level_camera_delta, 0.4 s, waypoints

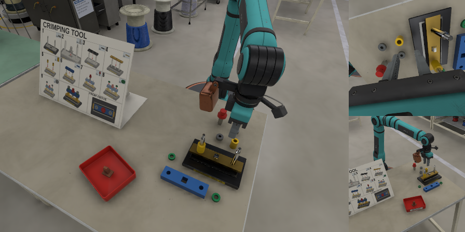R 196 459 383, -1 100 0, -44 0 -90, 35. Base. Camera 564, 2 73 69, 100 -3 0

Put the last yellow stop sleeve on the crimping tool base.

R523542509500500500500 B500500500
